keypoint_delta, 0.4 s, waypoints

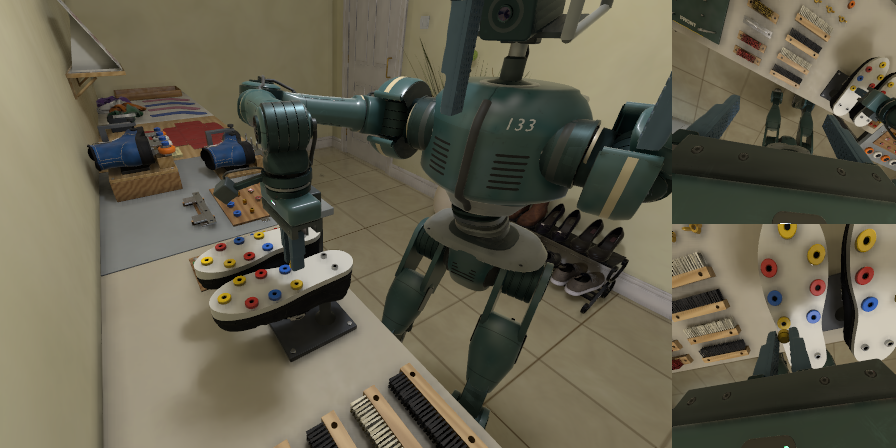R -65 318 418, 1 100 -1, -52 1 85, 15. L 136 46 225, 0 100 0, -74 0 68, 110. Base. Camera 527, 0 52 86, 100 -1 0

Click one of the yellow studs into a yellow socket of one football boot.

R500530500493500515509500489 L500500500
